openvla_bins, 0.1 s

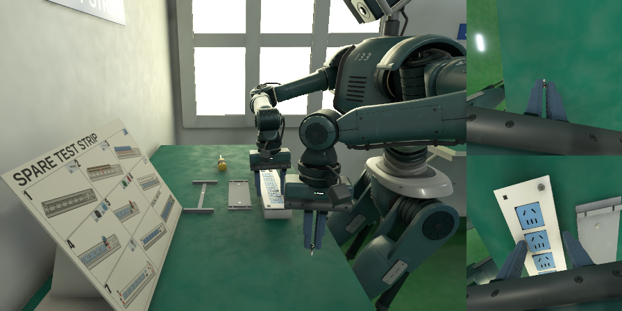R 108 102 880, 7 95 30, -100 7 2, 58. L 146 156 559, 1 95 31, -99 -4 13, 8. Base. Camera 402, 0 -96 -30

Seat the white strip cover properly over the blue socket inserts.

128 129 128 128 128 128 116 128 128 128 128 128 128 0 128 128 128
